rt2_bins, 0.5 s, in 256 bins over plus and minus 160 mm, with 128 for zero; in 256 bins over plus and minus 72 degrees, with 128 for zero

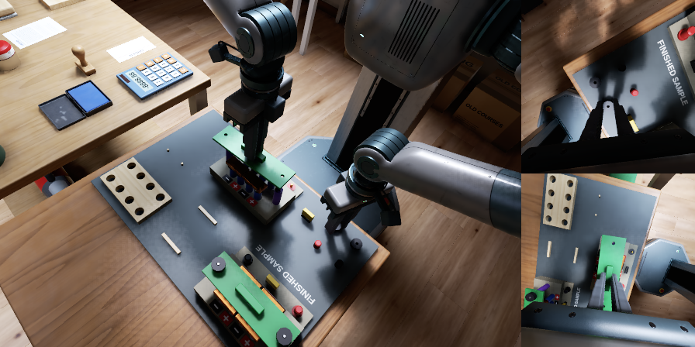R 525 -19 155, 0 0 -100, -99 -12 0, 13. L 449 190 25, 0 0 -100, 95 -31 0, 23. Camera 825 264 662, -44 -37 -82, -73 68 8

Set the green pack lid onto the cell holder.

0 127 128 120 128 128 126 255 128 128 128 128 128 128 255
